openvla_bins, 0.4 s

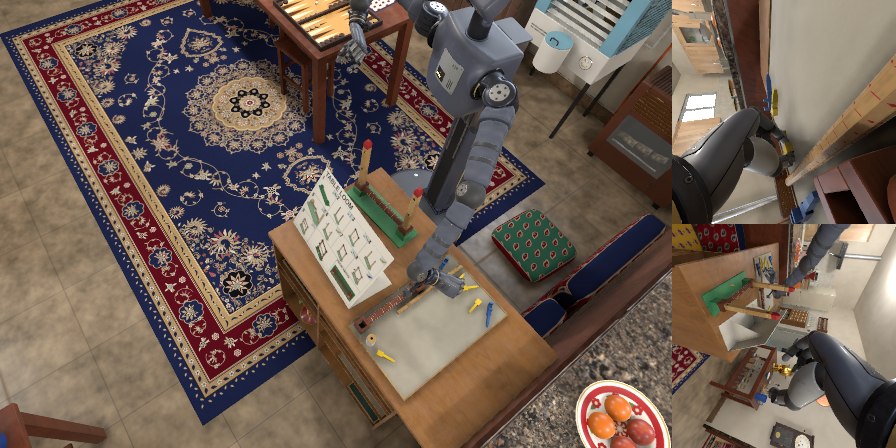R 31 -587 1571, -66 72 22, 63 69 -36, 30, tips 15 16 124, 15 78 125, 6 43 74, -10 40 66, -21 39 60. L 442 223 1598, 52 -9 85, -67 -65 35, 4, tips 15 -33 124, 16 -62 126, 6 -44 72, -10 -40 64, -21 -39 58. Base. Camera 1499, 4 -50 -87

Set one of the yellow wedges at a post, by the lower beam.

128 128 128 128 128 128 82 128 128 128 128 128 128 128 128 128 128 128 128 128 128 128 128 125 122 128 128 128 0 127 129 128 127 127 128 128 128 125 128 128 125 128 128 127 128 128 128
